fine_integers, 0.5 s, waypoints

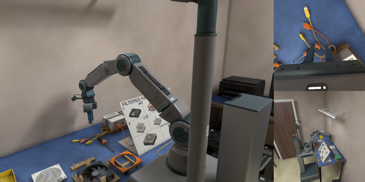R 662 119 122, -2 -1 -100, 78 -63 -1, 29. Base. Camera -327 590 612, 73 -62 -28, -66 -75 -3
66246,11891,12233,28304,13544,-386,2865,0,0,0

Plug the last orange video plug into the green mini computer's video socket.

68321,19684,12228,27198,15826,-122,2865,-7,0,-4
